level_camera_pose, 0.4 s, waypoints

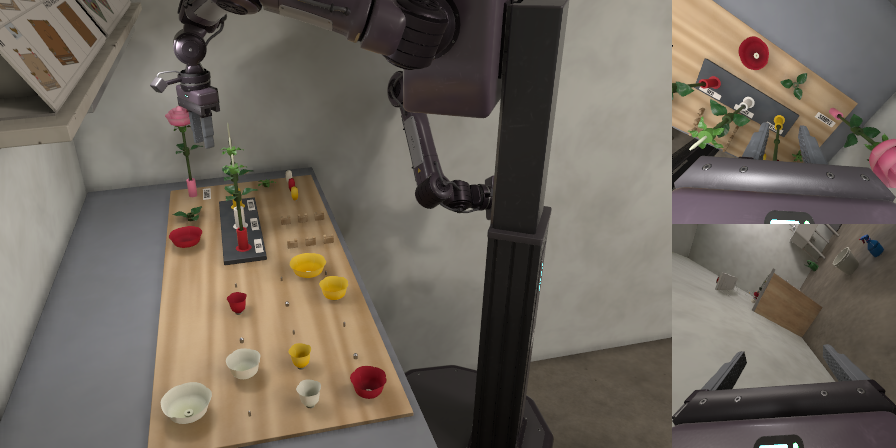R 489 719 1477, 97 18 17, -3 79 -61, 110. L -319 466 1329, 0 100 0, -63 1 78, 42. Base. Camera 1552, -2 46 89, 100 4 0
R622680619597518517497579439110 L420617582500600500437501578042 B500500500

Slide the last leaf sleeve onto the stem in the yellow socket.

L409652586500600500411500546042
